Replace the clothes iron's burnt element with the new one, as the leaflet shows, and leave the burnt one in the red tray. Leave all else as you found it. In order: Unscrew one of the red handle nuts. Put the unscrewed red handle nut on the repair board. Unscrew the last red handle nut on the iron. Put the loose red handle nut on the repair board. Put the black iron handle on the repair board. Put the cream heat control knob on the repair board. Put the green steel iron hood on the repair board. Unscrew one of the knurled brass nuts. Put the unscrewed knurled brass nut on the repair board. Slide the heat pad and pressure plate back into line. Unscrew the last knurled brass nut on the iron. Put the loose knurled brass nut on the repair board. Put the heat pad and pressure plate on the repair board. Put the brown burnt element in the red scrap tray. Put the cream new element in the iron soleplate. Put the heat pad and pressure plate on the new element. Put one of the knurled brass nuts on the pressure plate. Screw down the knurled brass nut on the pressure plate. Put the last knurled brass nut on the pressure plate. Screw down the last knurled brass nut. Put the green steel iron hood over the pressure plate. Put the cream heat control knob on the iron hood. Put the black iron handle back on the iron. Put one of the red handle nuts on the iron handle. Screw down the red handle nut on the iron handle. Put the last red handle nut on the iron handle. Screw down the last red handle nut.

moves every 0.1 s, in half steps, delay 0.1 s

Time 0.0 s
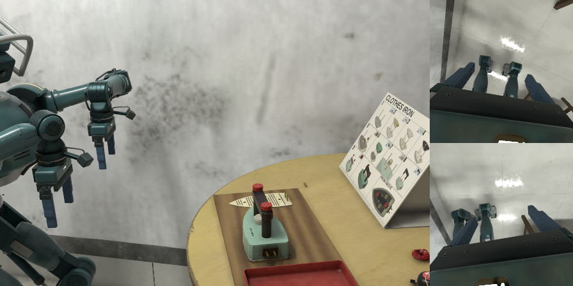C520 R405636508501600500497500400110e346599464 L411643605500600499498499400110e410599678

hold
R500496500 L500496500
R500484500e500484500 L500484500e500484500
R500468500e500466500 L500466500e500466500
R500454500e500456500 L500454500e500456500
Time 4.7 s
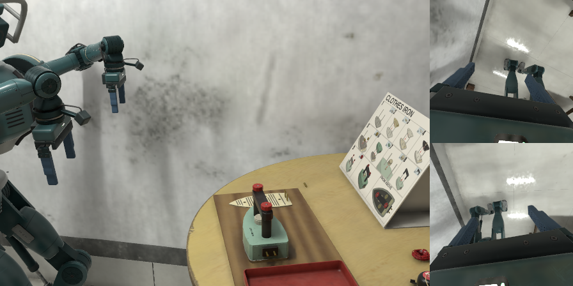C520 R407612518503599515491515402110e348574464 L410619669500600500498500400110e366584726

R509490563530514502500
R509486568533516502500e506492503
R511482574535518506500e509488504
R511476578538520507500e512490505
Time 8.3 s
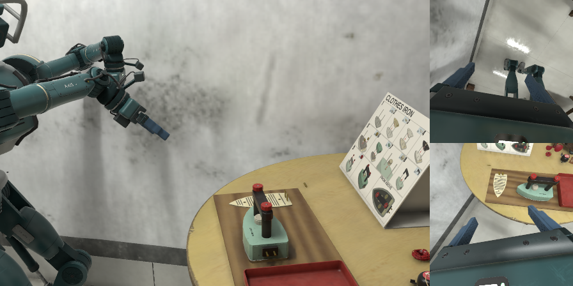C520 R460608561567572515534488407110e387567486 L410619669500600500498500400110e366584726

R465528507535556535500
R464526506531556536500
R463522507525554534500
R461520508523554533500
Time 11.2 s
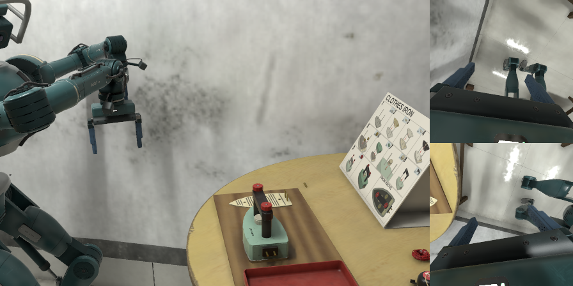C520 R431619566501600500405500470110e402570496 L414619667500600500499500400110e369584724

B542479508
B548476510
B553474511
B557472512
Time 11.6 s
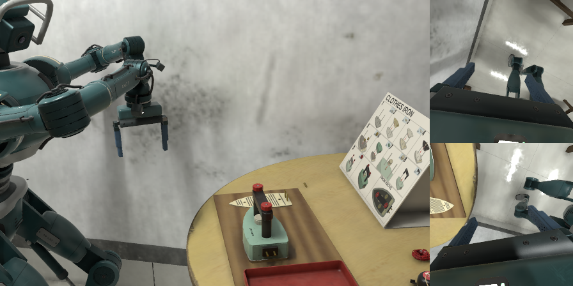C520 R451619558500600500405500468110e422570489 L431619660500600500502500400110e384584716

B559471512
B560470512
B560470512
B560471513
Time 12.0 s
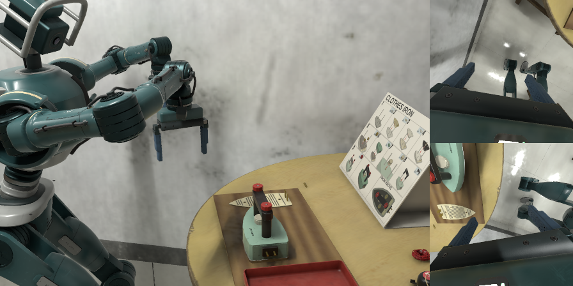C520 R478619550500600500407500464110e451570479 L455619650500600500505500400110e405584705

B557472512
B554473511
B549475510
B543479509
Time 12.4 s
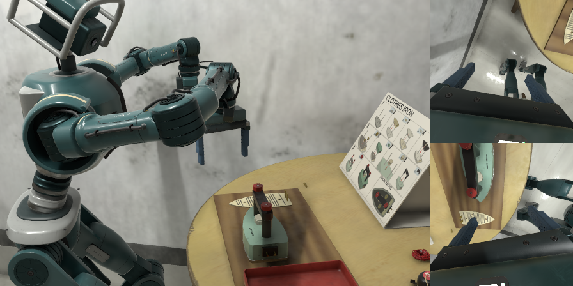C520 R505619542500600500408500461110e481570471 L478619642500600500509500400110e426584695

B536482507
B529486506
B521490505
B512494503
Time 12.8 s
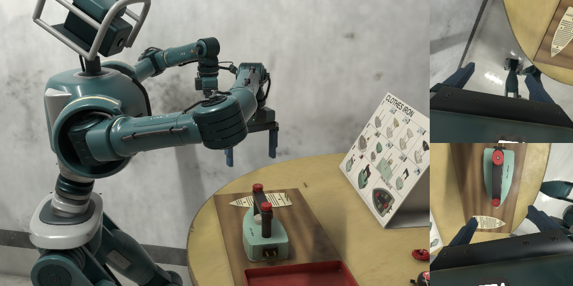C520 R521619539500600500409500459110e500570466 L492619638500600500511500401110e440584689

hold
hold
hold
hold
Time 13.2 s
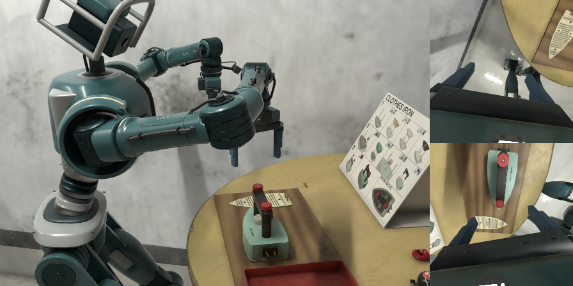C520 R522619538500600500409500459110e504570466 L493619637500600500511500401110e442584687

hold
hold
R500516500500504500460
R503532501500508500460
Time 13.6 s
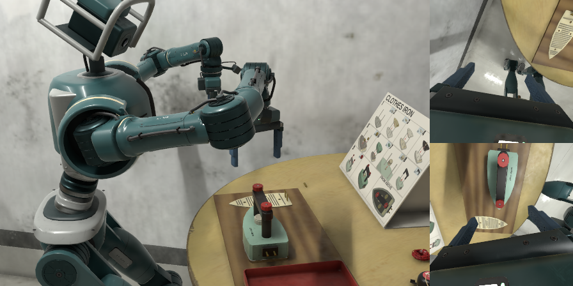C520 R522619538500600500409500459110e504570466 L493619637500600500511500401110e442584688

R504538500500510500460
R503538501500510500460
R503538501500510500460
R503536501500508500460
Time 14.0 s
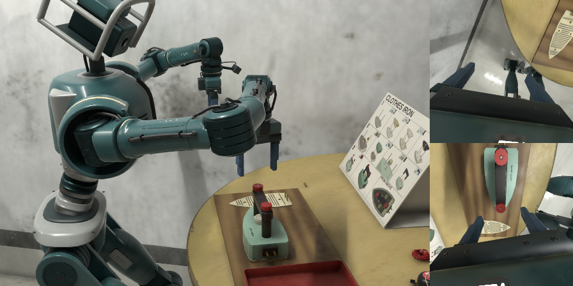C520 R523628538500600500406500466076e504573466 L493619637500600500511500401110e442584687

R503532501500506500465
R503526501502506499500
R500522500
R499522498
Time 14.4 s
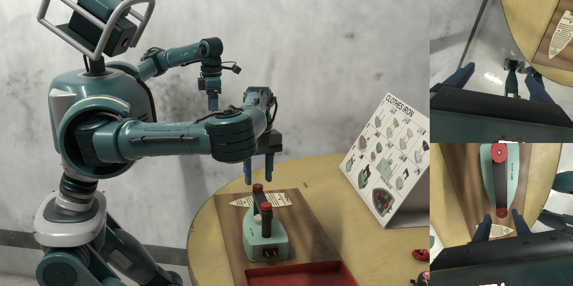C520 R524635539500600500404500470040e505577466 L493619637500600500511500401110e442584687

R500522500
R500520500500500500464
hold
R500502500
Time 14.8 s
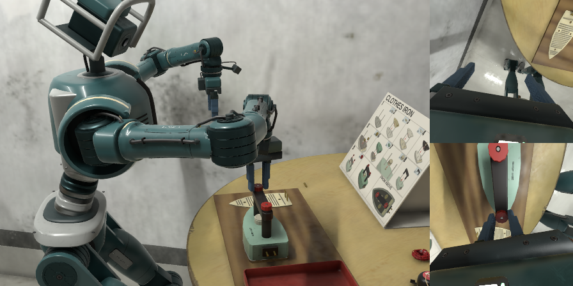C520 R524639538500600500404500471026e505579465 L493619637500600500511500401110e442584687

hold
R501502502500492500500
R503502501500450500500e500496500
R500502500500406500500
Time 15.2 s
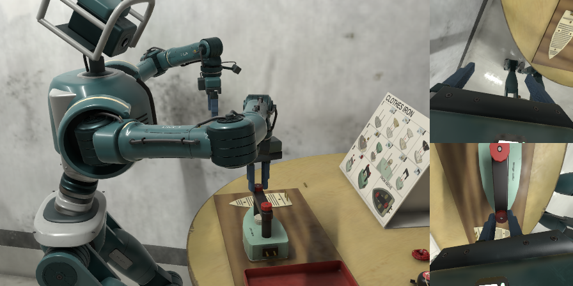C520 R524639538500600500407500464025e505579465 L493619637500600500511500401110e442584687

R500502500500386500500
R500502500502382499500
R500502500502382499500e500504500
R500502500502382499500
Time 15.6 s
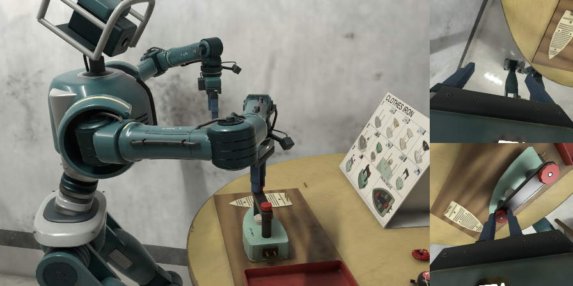C520 R524639538500600500465500406025e506580466 L493619637500600500511500401110e442584687

R500500500500382500500
R500500500500384500500e501502502
R502500499502384499500
R502502499502382499500
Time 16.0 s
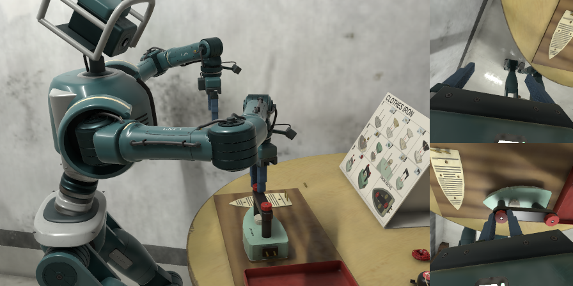C520 R524639539500600500550499414025e506581466 L493619637500600500511500401110e442584687

R502500499502382499500e500506500
R502500499500382500500
R502500499500382500500e500500500
R502500499500384500500
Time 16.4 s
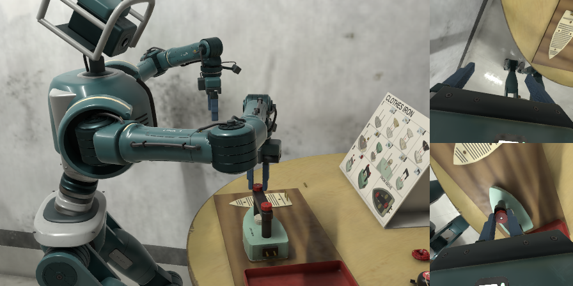C520 R524639539501600500599499485025e506582466 L493619637500600500511500401110e442584687

R502500499500384500500
R502500499502382499500e499502498
R502500499500382500500
R504500498500384500500
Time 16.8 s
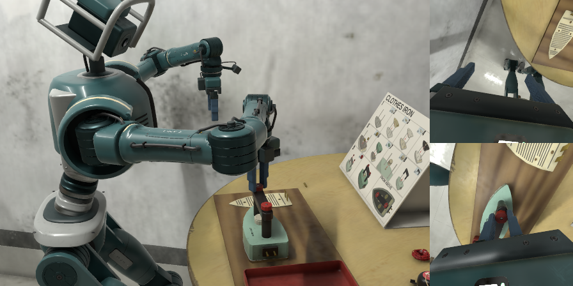C520 R524639539500600500574500567025e506583465 L493619637500600500511500401110e442584687

R504500498502384499500
R504500498502382499500e499500498
R502500499502382499500
R502500499502382499500
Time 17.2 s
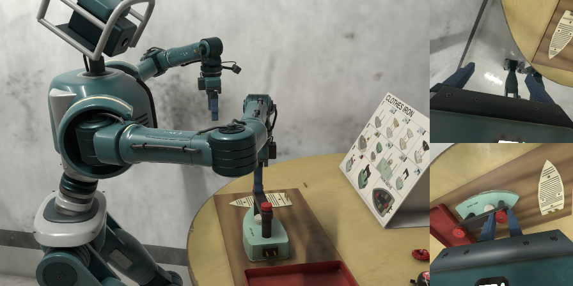C520 R524639539500600500495500600025e506584465 L493619637500600500511500401110e442584687

R502500499502382499500e499500498
R503500501502392499500
R503500501502432499500
hold
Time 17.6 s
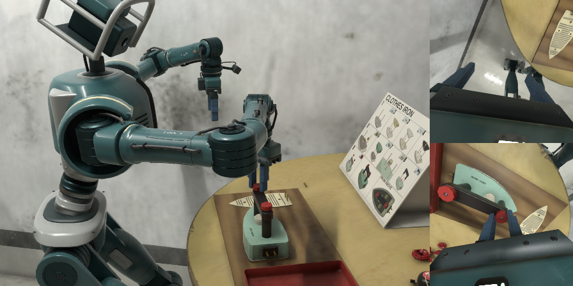C520 R524639538500600499424500565025e506584465 L493619637500600500511500401110e442584687

R503500501502496499500
hold
hold
R502500499500502500510
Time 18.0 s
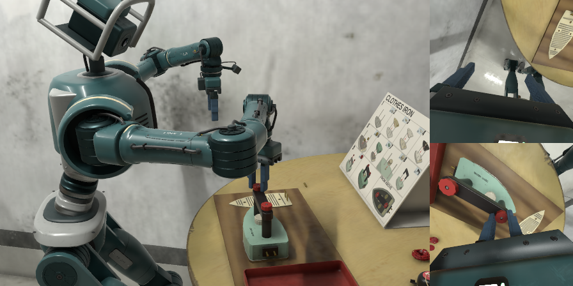C520 R524639538500600500421501561025e506584465 L493619637500600500511500401110e442584687

R502500499500502500508
hold
hold
R499500503500508500500
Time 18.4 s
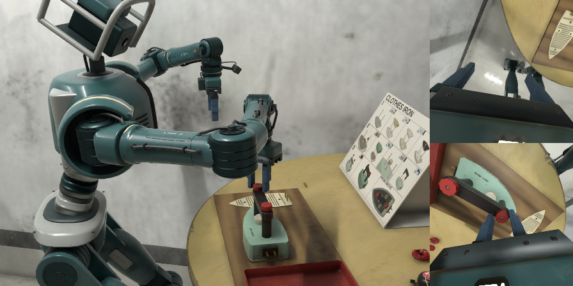C520 R524639538500600500421501561033e506584465 L493619637500600500511500401110e442584687

R501500502500550500500
R500500500500594500500
R499500498500614500500e498494496
R500500500500616500500
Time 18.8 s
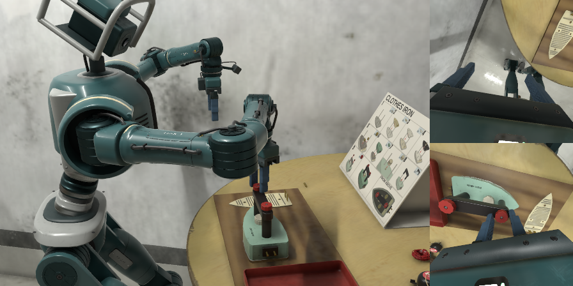C520 R524639538500600500458500591033e506585465 L493619637500600500511500401110e442584687

R500500500500616500500
R500502500500618500500e499494498
R500500500498618501500
R498500501498616501500
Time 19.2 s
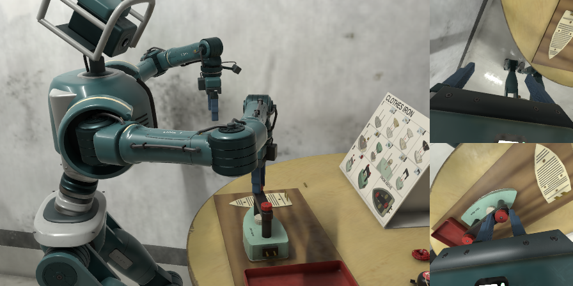C520 R524639538501600500544499590033e506583465 L493619637500600500511500401110e442584687

R500500500500616500500
R500500500500618500500e499494498
R500500500500618500500
R500500500500616500500
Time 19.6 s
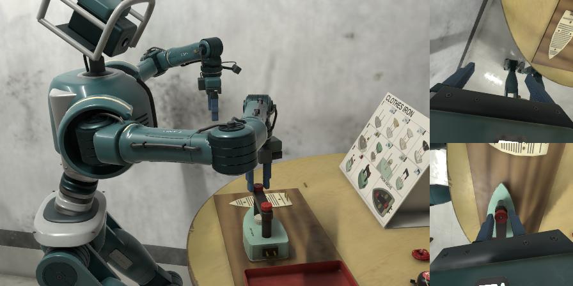C520 R524639538501600500597499523033e506583465 L493619637500600500511500401110e442584687

R500500500500616500500e499494498
R500500500501618502500
R500500500501618502500
R500500500498618501500e500494500
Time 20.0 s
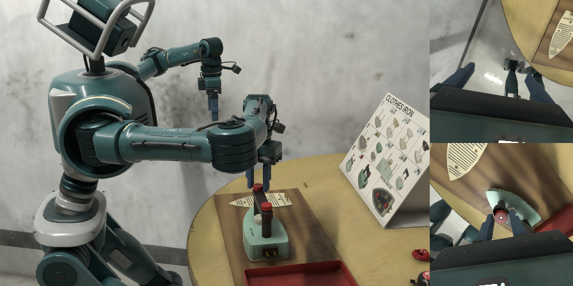C520 R524639538501600500579500439033e506582465 L493619637500600500511500401110e442584687

R500500500498616501500
R500500500500616500500
R500500500500618500500e499494498
R500500500500618500500
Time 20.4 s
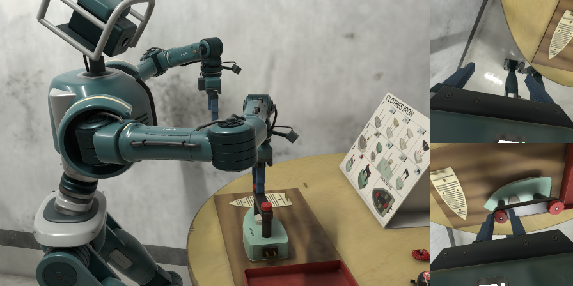C520 R524639538501600500503500400033e506581465 L493619637500600500511500401110e442584687

R500500500500616500500e499488503
R500500500500616500500
R500500500500616500500
R500500500500610500467
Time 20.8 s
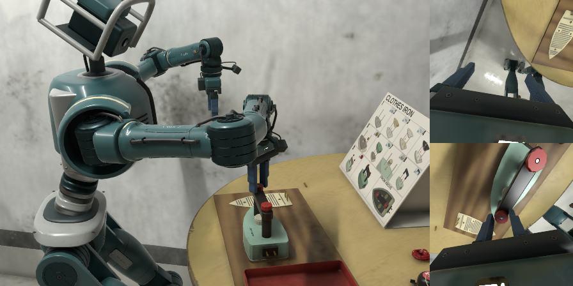C520 R524639538501600500425501434033e505579466 L493619637500600500511500401110e442584687

R500500500500568500500
R500500500500524500500
hold
R500500500500492500500
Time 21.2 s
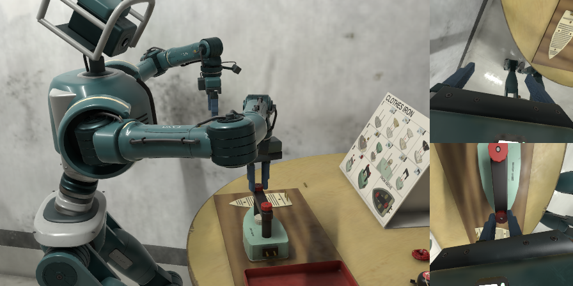C520 R524639538501600500404501471024e505579466 L493619637500600500511500401110e442584687

R500500500500450500500e499496498
R500500500500406500500
R500500500500386500500
R500500500500384500500
